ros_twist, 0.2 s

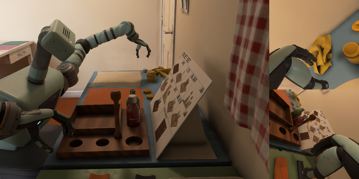R 417 -354 172, 38 14 -91, 52 79 34, 40, tips 13 13 104, 18 66 105, 4 65 105. L 501 640 139, -1 0 -100, -93 -36 1, 50, tips 13 -8 104, 18 -70 105, 3 -70 105. Base. Camera 671 -783 482, -15 92 -37, 99 15 -2

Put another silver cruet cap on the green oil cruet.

right_twist: {linear: {x: 0.000, y: 0.002, z: 0.001}, angular: {x: 0.00, y: 0.00, z: 0.00}}
right_gripper: {position: 0.040}
right_thumb: {thumb_x: 0.000, thumb_y: 0.000, thumb_z: 0.000}
right_index: {index_x: 0.000, index_y: 0.000, index_z: 0.000}
right_middle: {middle_x: 0.000, middle_y: 0.000, middle_z: 0.000}
left_twist: {linear: {x: 0.000, y: 0.176, z: -0.061}, angular: {x: 0.00, y: 0.00, z: 0.19}}
left_gripper: {position: 0.050}
left_thumb: {thumb_x: 0.000, thumb_y: 0.000, thumb_z: 0.000}
left_index: {index_x: 0.000, index_y: 0.000, index_z: 0.000}
left_middle: {middle_x: 0.000, middle_y: 0.000, middle_z: 0.000}
cmd_vel: {linear: {x: 0.000, y: 0.000}, angular: {z: 0.00}}
